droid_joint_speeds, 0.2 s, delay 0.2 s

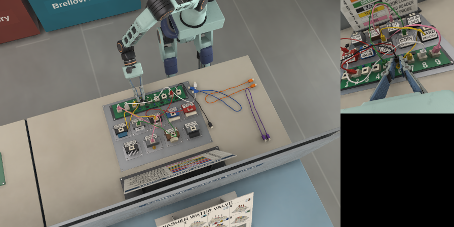R joints 54 51 -28 116 100 69 25, 347 -412 58, 80 -1 -60, -2 -100 -2, 15. Torso joints 390. Base. Camera 1022 -540 1550, -33 15 -93, 34 94 3

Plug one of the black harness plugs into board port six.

[0.01, 0.04, 0.01, -0.02, 0.02, 0.00, -0.01, 1.00, 0.000, 0.000, 0.000, 0.00]
